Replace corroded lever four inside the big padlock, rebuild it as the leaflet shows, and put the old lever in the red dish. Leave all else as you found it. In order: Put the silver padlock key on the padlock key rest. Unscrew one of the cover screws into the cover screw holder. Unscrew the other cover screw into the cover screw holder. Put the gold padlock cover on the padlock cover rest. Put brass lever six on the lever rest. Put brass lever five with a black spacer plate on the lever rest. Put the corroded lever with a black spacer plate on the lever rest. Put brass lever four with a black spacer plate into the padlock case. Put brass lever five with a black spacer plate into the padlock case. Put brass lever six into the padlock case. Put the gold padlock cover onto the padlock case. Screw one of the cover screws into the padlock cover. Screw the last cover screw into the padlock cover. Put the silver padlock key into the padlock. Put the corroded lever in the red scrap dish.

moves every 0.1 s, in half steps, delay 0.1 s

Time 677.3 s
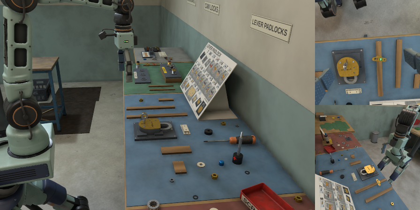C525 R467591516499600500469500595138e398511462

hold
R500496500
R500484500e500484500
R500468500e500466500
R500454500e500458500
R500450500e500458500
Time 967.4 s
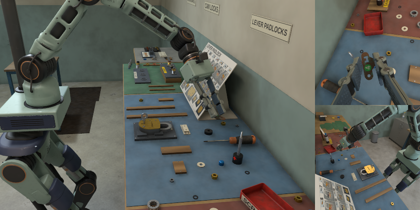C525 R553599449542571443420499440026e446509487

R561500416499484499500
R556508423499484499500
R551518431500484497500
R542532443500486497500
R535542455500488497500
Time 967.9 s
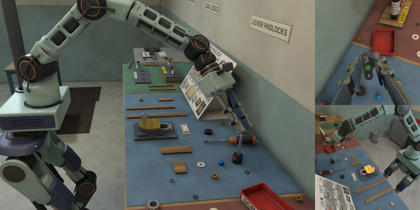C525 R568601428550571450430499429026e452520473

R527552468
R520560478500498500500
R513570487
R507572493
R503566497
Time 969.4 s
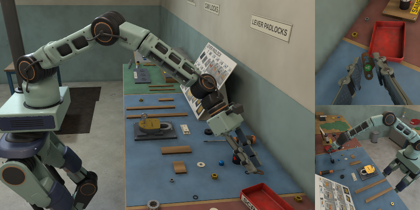C525 R574627417552571452433500426026e462535466

B500470500
B500469500
B500470500
B500472500
B500477500
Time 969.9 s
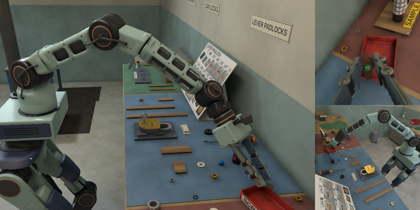C525 R576627401552571452433500426026e464535450

B500484500
B500492500
hold
hold
R500518500 B500500500
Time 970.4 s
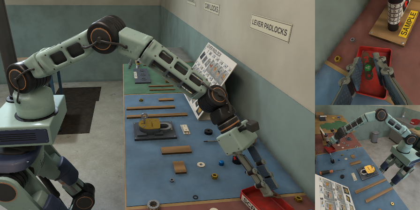C525 R577627395552571452433500426026e464535446

R500538497
R503548497
R503546497
R501534499
R500524500
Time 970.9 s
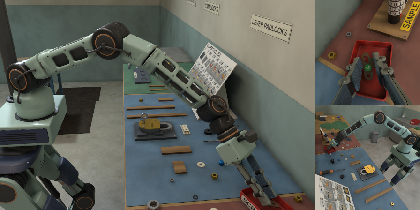C525 R577637395552571452433500426026e468541447

hold
R500502500
R500500500
hold
R500500500500500500510
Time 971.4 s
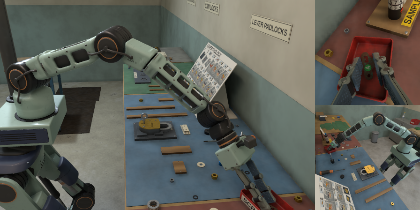C525 R577639395552571452433500426026e468542447

R500500500500500500506
hold
hold
R500498500
R500482500
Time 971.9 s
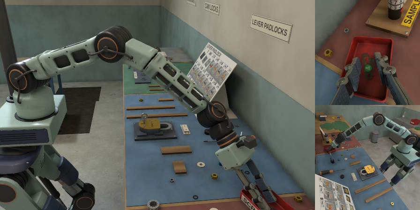C525 R577639395552571452433500426032e468542447

R499464501
R494452506
R487448510
R474444522
R463438536
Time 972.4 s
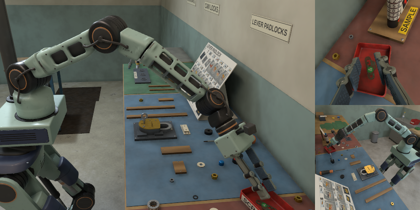C525 R574626397552570452433500426032e463532448

R457436542
R458440538
R467454529
R476468521
R489486511
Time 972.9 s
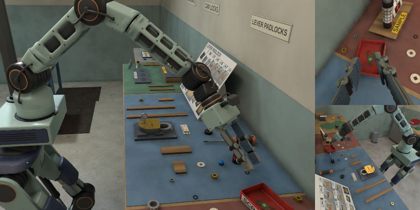C525 R564612406552570452433500426032e454516454

hold
R500502500
hold
hold
hold
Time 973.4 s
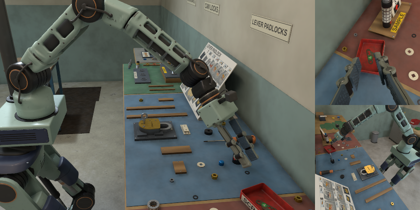C525 R564612407552571452432500426032e453516455

hold
hold
hold
hold
hold
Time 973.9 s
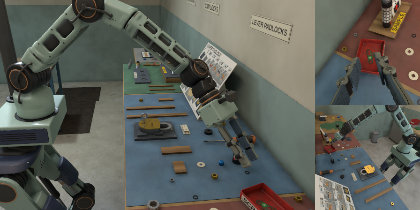C525 R564612407552571452432500426032e453516455

done
